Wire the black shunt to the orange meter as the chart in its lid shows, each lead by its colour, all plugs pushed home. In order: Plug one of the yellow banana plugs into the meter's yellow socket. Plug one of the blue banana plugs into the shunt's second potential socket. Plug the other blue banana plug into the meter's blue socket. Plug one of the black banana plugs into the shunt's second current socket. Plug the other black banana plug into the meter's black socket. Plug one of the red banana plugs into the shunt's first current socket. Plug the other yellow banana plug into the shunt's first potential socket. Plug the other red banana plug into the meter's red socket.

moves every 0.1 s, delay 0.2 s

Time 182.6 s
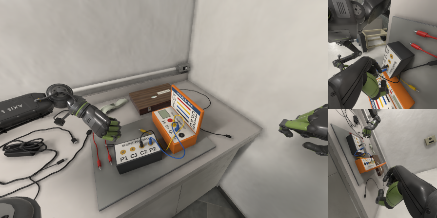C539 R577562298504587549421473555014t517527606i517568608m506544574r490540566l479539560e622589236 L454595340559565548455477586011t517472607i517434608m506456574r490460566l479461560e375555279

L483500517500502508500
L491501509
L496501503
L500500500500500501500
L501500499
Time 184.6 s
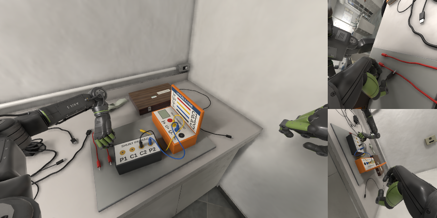C539 R576562297504587549421473555014t517527606i517568608m506544574r490540566l479539560e621589235 L440624342535594499502500600011t517472607i517434608m506456574r490460566l479461560e392569304

hold
hold
hold
hold
hold
L499500500500499500500
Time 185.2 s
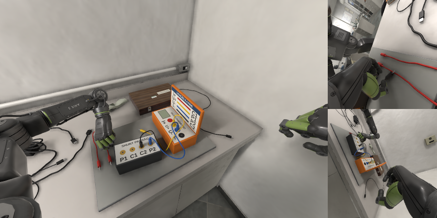C539 R576562297504587549421473555014t517527606i517568608m506544574r490540566l479539560e621589235 L440625342535594499502500600011t517472607i517434608m506456574r490460566l479461560e393570304

L498502501500498500500
L498503502500498500500
L498502502500497500500
L498502502500497501500
L497502501501497501500
L498502501501498500500
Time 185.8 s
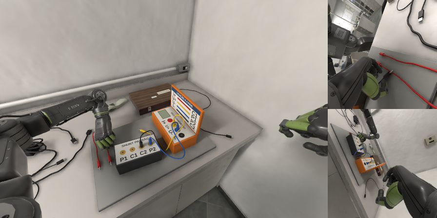C539 R576562297504587549421473555014t517527606i517568608m506544574r490540566l479539560e621589235 L439627344535594500499500600011t517472607i517434608m506456574r490460566l479461560e393570304

L498502501500498500500
L499503500
L501503498500499500500
L502503497
L502503497
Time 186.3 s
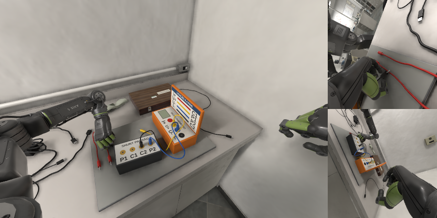C539 R576562297504587549421473555014t517527606i517568608m506544574r490540566l479539560e621589235 L438628345534594502495500600011t517472607i517434608m506456574r490460566l479461560e393571304

L502503497
L502503496
L502504496
L501504497
L500499499
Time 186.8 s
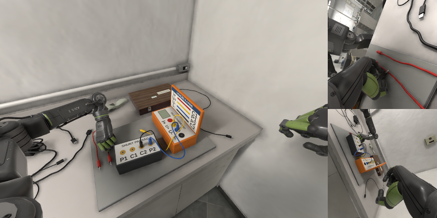C539 R576562297504587549421473555014t517527606i517568608m506544574r490540566l479539560e621589235 L439631344534594502494500600011t517472607i517434608m506456574r490460566l479461560e393571304

Li500499501
hold
hold
hold
hold
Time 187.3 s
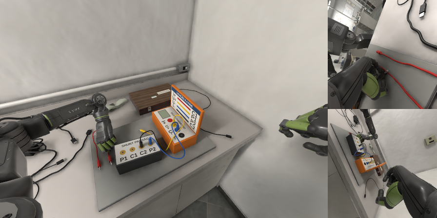C539 R577562297504587549421473555014t517527606i517568608m506544574r490540566l479539560e621589236 L439631344534594502494500600011t517472607i518435607m506456574r490460566l479461560e392571304

hold
hold
L500500499t500495500i500504501
hold
Li500505500
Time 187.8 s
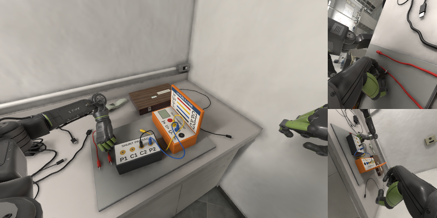C539 R576562297504587549421473555014t517527606i517568608m506544574r490540566l479539560e621589235 L439631344534594502494500600011t517472607i518434607m506456574r490460566l479461560e392571304

Li501506500
Lt500499500i501506500
Lt500499500
Lt500503500i500505500
Lt500500499i500502499
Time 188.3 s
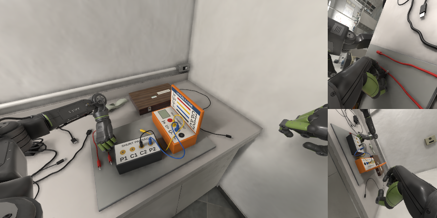C539 R577562297504587549421473555014t517527606i517568608m506544574r490540566l479539560e621589236 L439631344534594502494500600003t517467607i518440608m506456574r490460566l479461560e392571304

Lt501495497i501506497m500500498r500500498l500499498
Lt501490496i502508496m500500497r500500497l500500497
Lt501491496i502509496m500500497
Lm500500497r500500497l501500497
Lm500500497r500500497
